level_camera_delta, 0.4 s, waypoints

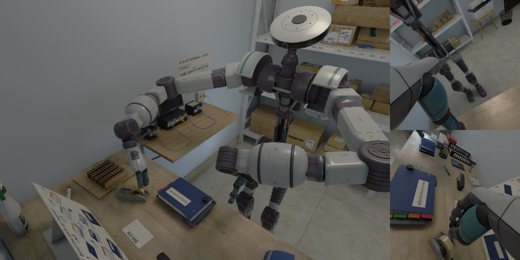R -235 788 825, 0 100 1, 38 1 -92, 13, tips 22 42 152, 34 76 154, 9 75 154. L 216 758 750, 1 100 1, -65 1 -76, 119, tips 21 38 137, 30 -152 137, 6 -153 139. Base. Camera 916, 1 52 85, 100 -1 0

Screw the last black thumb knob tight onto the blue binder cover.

R628498421500448499487t503527490i497485495m499486494 L500499500500500500500t500500499i500499500m500499500 B500500500
